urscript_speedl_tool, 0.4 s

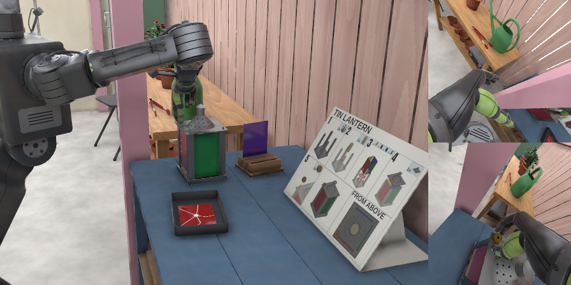R -114 436 1443, 0 100 0, -19 0 98, 31, tips 15 24 124, 24 70 125, 6 70 125, -10 40 65, -22 39 59. L -507 295 1646, 78 46 -42, -26 -37 -89, 96, tips 15 12 123, 21 -106 124, 4 -106 125, -13 -107 122, -28 -104 102. Base. Camera 1427, 0 34 94, 100 0 0

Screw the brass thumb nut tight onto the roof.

speedl(in_tool([0.000, 0.001, 0.003, 0.01, -0.01, -1.40]), a=5) # right
rq_move(171) # right
set_thumb([0.000, 0.000, 0.000]) # right
set_index([0.000, 0.000, 0.000]) # right
set_middle([0.000, 0.000, 0.000]) # right
set_ring([0.000, 0.000, 0.000]) # right
set_little([0.000, 0.000, 0.000]) # right
speedl(in_tool([0.001, 0.000, 0.001, 0.00, 0.00, 0.00]), a=5) # left
rq_move(0) # left
set_thumb([0.000, 0.000, 0.000]) # left
set_index([0.000, 0.000, 0.000]) # left
set_middle([0.000, 0.000, 0.000]) # left
set_ring([0.000, 0.000, 0.000]) # left
set_little([0.000, 0.000, 0.000]) # left
set_base([0.000, 0.000, 0.000])
